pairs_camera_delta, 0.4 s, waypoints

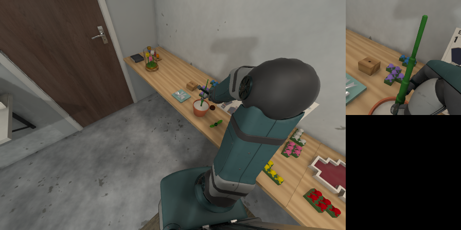R 196 -113 791, -35 27 90, 65 -62 44, 3, tips 15 34 124, 16 60 125, 7 45 64. Base. Head -8 52. Camera 704, 0 -62 -78

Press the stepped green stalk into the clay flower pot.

position x=+0 y=+14 z=+17 rotation rx=+0.0 ry=+0.1 rz=+0.0 grip=-3 thumb thumb_x=+2 thumb_y=+12 thumb_z=-4 index index_x=+2 index_y=-13 index_z=-4 middle middle_x=+0 middle_y=+0 middle_z=-1 | base forward=+0 left=+0 turn_left=+0.0
